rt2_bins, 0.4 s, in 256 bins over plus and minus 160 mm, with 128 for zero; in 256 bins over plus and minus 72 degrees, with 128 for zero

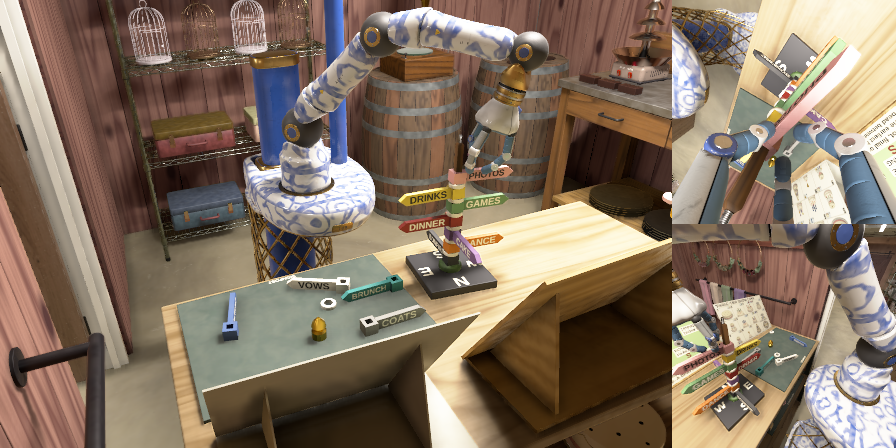R 473 264 289, -16 -25 -96, 99 -5 -15, 30, tips 0 -19 150, 15 11 147, -28 15 147. Base. Camera 1335 -412 731, -82 32 -48, 38 92 -4

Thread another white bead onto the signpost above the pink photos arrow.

0 174 113 131 128 128 128 145 128 116 126 138 133 128 119 134 128 128 128 128
